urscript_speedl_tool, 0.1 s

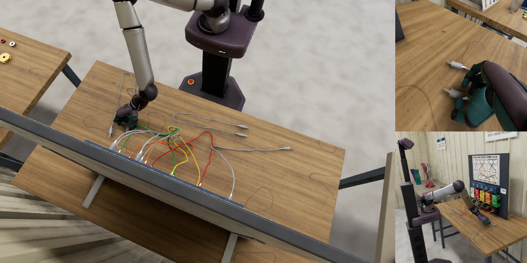R -324 987 412, -6 92 -39, -99 0 16, 13, tips 17 28 106, 17 67 108, 6 44 74, -10 40 66, -21 39 60. Base. Camera 998, 0 93 37, 100 0 0

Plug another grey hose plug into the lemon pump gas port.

speedl(in_tool([-0.010, -0.003, 0.027, 0.00, 0.00, 0.00]), a=5)
rq_move(220)
set_thumb([0.000, 0.000, 0.000])
set_index([0.000, 0.000, 0.000])
set_middle([0.000, 0.000, 0.000])
set_ring([0.000, 0.000, 0.000])
set_little([0.000, 0.000, 0.000])
set_base([0.000, 0.000, 0.00])
